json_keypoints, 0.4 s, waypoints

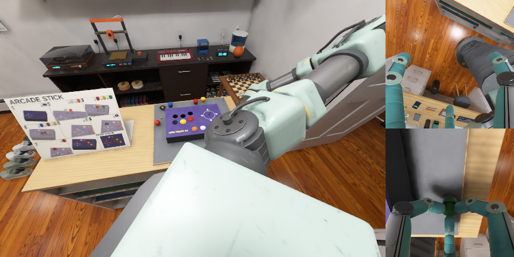R 30 -566 39, 0 0 -100, -99 -15 0, 18, tips 0 -18 132, 15 8 132, -15 8 133. L 402 206 472, 0 0 -100, 0 -100 0, 142, tips 0 82 147, 71 -41 147, -71 -41 147. Base. Head -62 52. Camera 57 -68 605, 28 -55 -79, -89 -46 0
{"right": {"points": [30.3, -565.8, 158.6, 49.5, -563.2, 38.6, 11.5, -568.8, 38.6], "thumb": [0.0, -17.6, 132.4], "index": [15.4, 8.4, 132.4], "middle": [-14.5, 8.0, 132.8]}, "left": {"points": [402.6, 206.4, 592.4, 402.5, 125.3, 472.4, 402.1, 287.4, 472.4], "thumb": [0.0, 82.0, 146.6], "index": [71.1, -41.1, 146.5], "middle": [-71.1, -41.1, 146.5]}, "base": [0.0, 0.0, 0.000], "head": [-1.089, 0.904]}

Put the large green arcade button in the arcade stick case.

{"right": {"points": [30.6, -566.2, 186.1, 42.8, -564.4, 66.1, 19.4, -568.1, 66.0], "thumb": [0.0, -15.2, 131.1], "index": [9.4, 5.6, 129.4], "middle": [-8.7, 5.3, 129.7]}, "left": {"points": [402.3, 207.0, 592.6, 402.3, 125.8, 472.7, 402.0, 287.9, 472.5]}, "base": [0.1, -0.1, 0.001], "head": [-1.087, 0.904]}
